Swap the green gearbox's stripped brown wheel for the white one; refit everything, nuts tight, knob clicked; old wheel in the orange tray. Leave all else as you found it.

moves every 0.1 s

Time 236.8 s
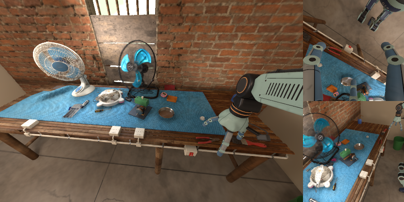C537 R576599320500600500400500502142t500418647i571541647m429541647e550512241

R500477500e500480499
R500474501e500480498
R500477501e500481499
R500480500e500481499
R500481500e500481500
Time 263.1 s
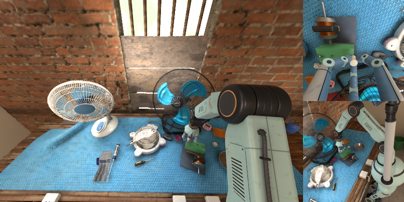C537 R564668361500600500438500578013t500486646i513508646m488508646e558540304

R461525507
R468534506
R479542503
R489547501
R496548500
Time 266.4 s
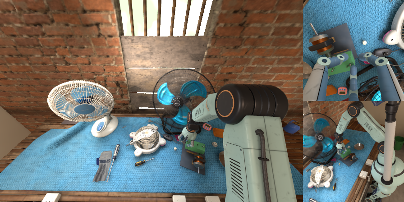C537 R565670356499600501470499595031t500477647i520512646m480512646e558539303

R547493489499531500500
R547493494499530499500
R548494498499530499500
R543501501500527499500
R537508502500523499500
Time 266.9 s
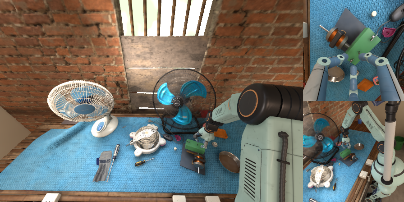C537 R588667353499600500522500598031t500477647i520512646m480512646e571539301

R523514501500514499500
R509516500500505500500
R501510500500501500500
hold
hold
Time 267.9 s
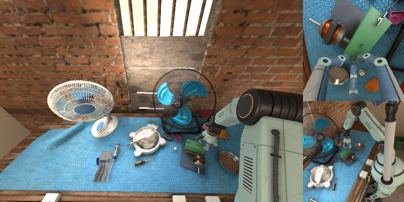C537 R596675353500600500534500594021t500480645i516509645m484509645e575545305

R500506500t500497501i504502502m497502502
hold
hold
hold
R500500501t500505500i495497500m504497500
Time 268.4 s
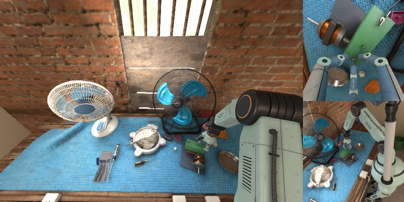C537 R596677353500600500534500594028t500478646i519511647m481511646e576546306

R500500502t500511500i490495500m509494500
Rt500509500i493496500m507496500
Rt500503499i495497498m505497498
Rt500503500i497498500m503498500
R500501500500497500500t500503499i494497498m505497498
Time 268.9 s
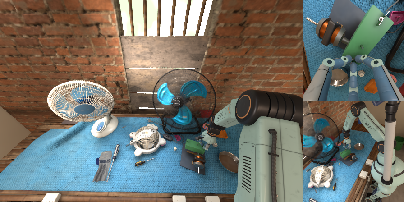C537 R596677354500600500533500594009t500487646i511507646m489506646e575546306

R500501500500479500500t500508496i489493494m510494494
R500500500500459500500t500511494i485491490m515492490
R499500499500450500500i488491491m511493493
R499500499500449500500m511494494
R500499499500448500500i490491493
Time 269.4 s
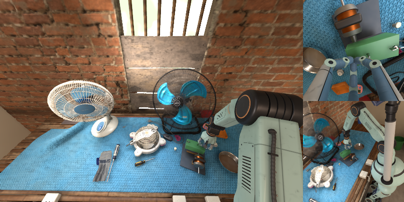C537 R596677354500600500465500594000t500491644i506506644m494503644e575546306

R500499499500449500500m511494493
R500500499500450500500i489491492m511493493
R500500499500449500500
R500499499500449500500
R500499500500449500500
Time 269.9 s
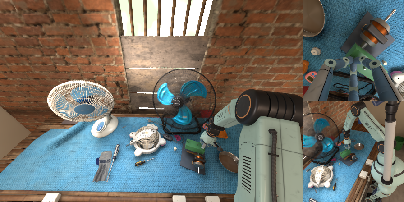C537 R596677353500600500401500514000t500491644i506505644m494503644e575546306

R501500500500450500500
R501500500500449500500
R501499500500449500500
R501499500500454500500
R501500500500471500500
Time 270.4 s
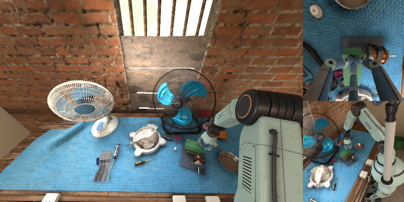C537 R596677353500600500427500431000t500491644i506505644m495503644e575546305

R500500501500490500500
R500500501500498500500t500508496m512493492
hold
Rt500506497i491493494m509494494
R501499502t500502499i497498498m503498498
Rt500499500i501501500m499501500
Rt500497500i503501500m497501500
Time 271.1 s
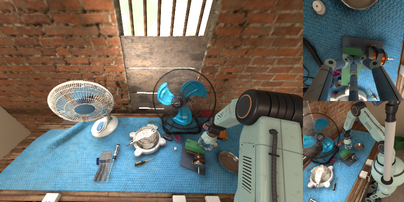C537 R596677353500600500431500428002t500491645i507507645m494505644e575546305

R501500502501504500500t500495500i504501500m496502500
R501500502500523500500t500488501i511504500m488505501
R501500501500544500500t500490501i514504501m486506502
R500500500500553500500t500493501m485506502
R500500500500555500500t500498501i505501501m489504502
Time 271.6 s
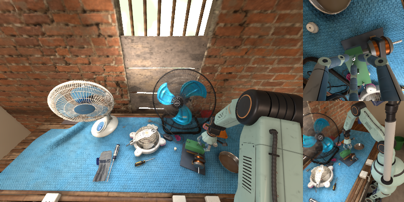C537 R596677353500600500406500465025t500479645i518511645m483511645e575546305

R500500500500555500500t500499501i500500501m497501501
R500500500500555500500m503499501
R500500500500553500500
R500500500500554500500m504498500
R500500500500555500500
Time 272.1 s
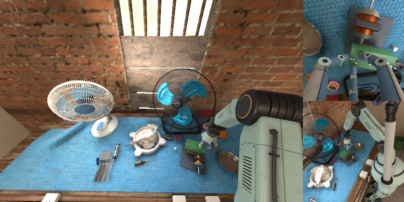C537 R596677353500600500429500570030t500478647i520511647m480512647e575546305

R500500500500555500500
R500500500500554500500
R500500500500554500500
R500500500500555500500
R500500500500553500500
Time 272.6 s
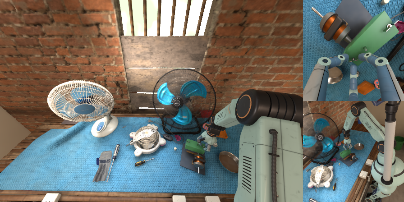C537 R596677353501600500525500597029t500478647i520511647m481511647e575546305

R500500500500554500500
R500500500500550500500
R500500500500531500500
R500500500500510500500
hold
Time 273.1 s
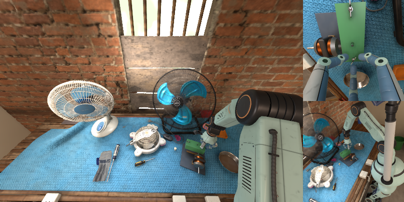C537 R596677353500600500581500558029t500478647i520511647m481511647e575546306

hold
R500500500501498500500t500506500i495497500m506497500
R501500501501497500500t500504500i498499500m502499499
Rt500505498i493496497m508496497
Rt500505500i495497500m505497500
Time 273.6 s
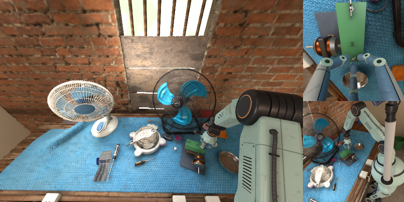C537 R597677354500600501580499561020t500482646i516509646m485509646e576546305

R500501500i497498501m503498501
R500501500500496500500i498499501m502499501
R500500500500477500500t500504500i496498500m503498500
R499500500500457500500t500504498i494497497m506496497
R499500500499448500500t500509495i488492493m512493493
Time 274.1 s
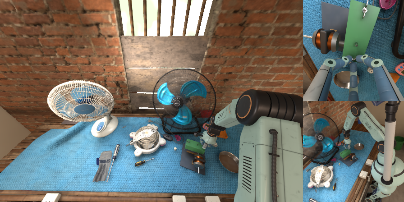C537 R596677354500600501555499584009t500488646i512509647m490506646e576546305

R499500500499446500500t500512493i483488489m516491490
R499500500500447500500t500511495i486489491
R499499499500447500500i490492493m511493493
R499499499500446500500i490491493
R499500499500447500500
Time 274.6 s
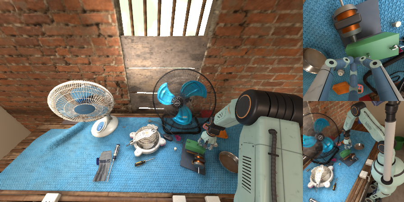C537 R596677354500600500457500590000t500492645i506506644m494503644e575546306

R500500499500446500500i489491493
R500500499500445500500
R500500499500447500500
R500500499500446500500
R500500500500446500500t500507496i492492494m509495495
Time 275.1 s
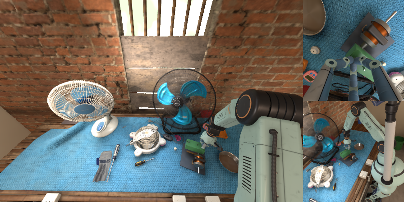C537 R596677353500600500400500510000t500491645i505506644m494503644e575546305

R500500500500446500500
R501500500500447500500m508495495
R501500500500450500500i492493494m509495494
R500500500500469500500
R500500500500489500500
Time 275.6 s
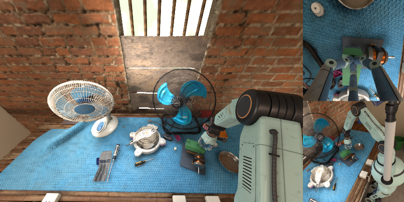C537 R596677353500600500429500430000t500491645i506506645m494503644e575546305

Rt500508496
Rt500506497i493493495m508496496
R500500501t500504498i497496497m504498497
R500500502t500501499i499499499m502499499
R501500503t500499500i501500500m499500500
Rt500497500i502501500m497501500
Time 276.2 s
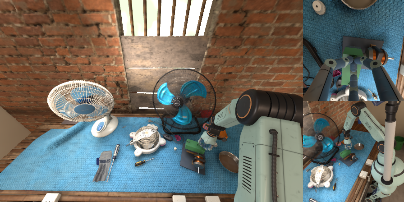C537 R596677353500600500430500428002t500490645i507508645m494505644e575546306

R501500502501504500500t500495500i504501500m495501500
R501500501501523500500t500489501i511503501m488505501
R501500500500543500500i514503501m486506502
R500500500499552500500t500493501i512503501m486506502
R500500500500554500500i505501501m490504502
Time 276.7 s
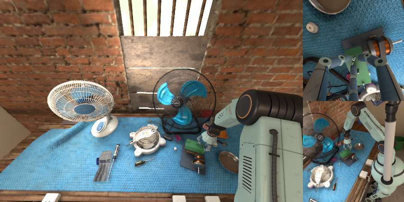C537 R596677353500600500406500465025t500480646i518511646m482510646e575546305

R500500500500554500500i500500501m499501501
R500500500500554500500m503499500
R500500500500555500500
R500500500500554500500
R500500500500554500500
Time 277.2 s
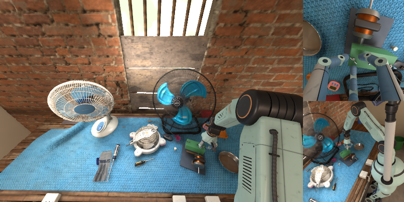C537 R596677353500600501429500571029t500478646i520511647m480512647e575546305

R500500500500555500500
R500500500500555500500
R499500500500553501500
R499500500500554501500
R500500500500555500500
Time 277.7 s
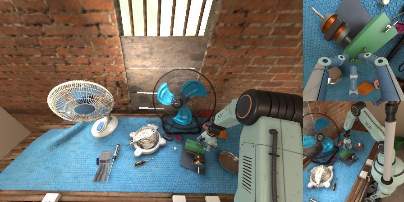C537 R596677353500600500525500597029t500478646i520511647m480512647e575546305

R501500500500554500500
R500500500500550500500
R500500500500532500500
hold
R500500500500501500500
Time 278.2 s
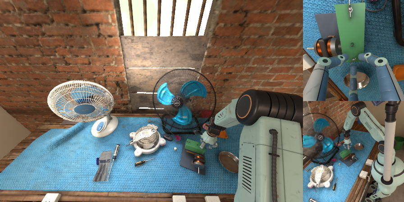C537 R596677353500600500581500558029t500478646i520511647m480512647e575546305

hold
R500500500500500500500t500505500i494497500m505497500
R501500500500501500500t500511500i490494500m510494500
R502500501500502500500t500506500i495497499m506497500
R502500501500502500500t500504498i493496497m506497497
Rt500508496i488493493m512493494
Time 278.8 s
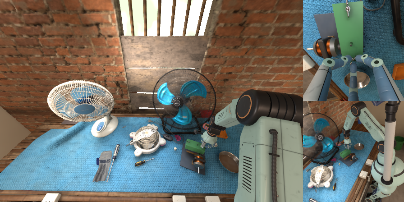C537 R597677354500600500583500557013t500486646i513507647m487508647e576546305

Rt500513494i483490491m516491491
R499501500500496500500
R499501500500477500500
R499501500500456500500
R499501500500446500500m510494494
